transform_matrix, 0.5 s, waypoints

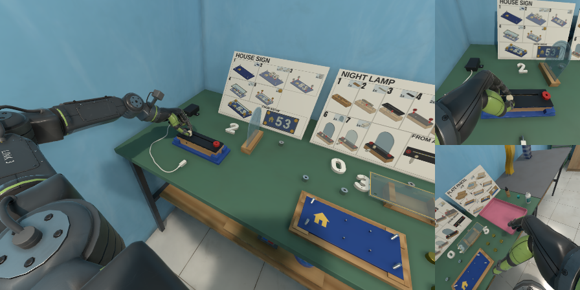R 322 -363 1107, 56 52 -65, 47 -84 -27, 96, tips 15 -12 123, 21 106 124, 4 106 125, -13 107 122, -28 104 102. L 469 505 864, 23 -58 -78, -93 -37 0, 4, tips 15 -33 124, 16 -59 126, 7 -45 63, -10 -43 56, -22 -41 51. Base. Head 39 41. Camera 85 53 1305, 59 47 -66, 63 -78 0
right matrix: 0.689 0.465 0.555 0.322 0.151 -0.842 0.518 -0.363 0.708 -0.273 -0.651 1.107; gripper: 0.096; thumb: 0.015 -0.012 0.123; index: 0.021 0.106 0.124; middle: 0.004 0.106 0.125; ring: -0.013 0.107 0.122; little: -0.028 0.104 0.102
left matrix: 0.286 -0.930 0.231 0.469 -0.723 -0.368 -0.585 0.505 0.629 0.001 -0.778 0.864; gripper: 0.004; thumb: 0.015 -0.033 0.124; index: 0.016 -0.059 0.126; middle: 0.007 -0.045 0.063; ring: -0.010 -0.043 0.056; little: -0.022 -0.041 0.051
base: 0.000 0.000 0.000
head: 0.678 0.721

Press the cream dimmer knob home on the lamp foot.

right matrix: 0.690 0.465 0.554 0.323 0.151 -0.842 0.519 -0.363 0.708 -0.274 -0.651 1.107
left matrix: 0.281 -0.931 0.232 0.469 -0.722 -0.364 -0.588 0.505 0.633 -0.003 -0.774 0.854; gripper: 0.000; thumb: 0.017 -0.049 0.118; index: 0.018 -0.042 0.119; little: -0.021 -0.041 0.051
